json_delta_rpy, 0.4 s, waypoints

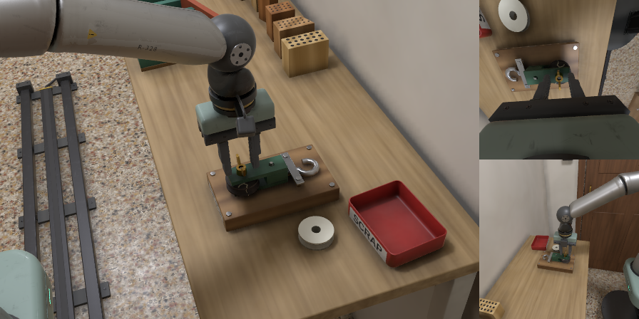R 510 109 928, 0 0 -100, -100 0 0, 36. Camera 360 -542 1552, 16 72 -68, 95 -29 -8

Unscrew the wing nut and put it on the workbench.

{"arm": {"position": {"x": -0.1, "y": 0.0, "z": -5.8}, "rotation": {"roll": 0.0, "pitch": 0.0, "yaw": 0.1}}}
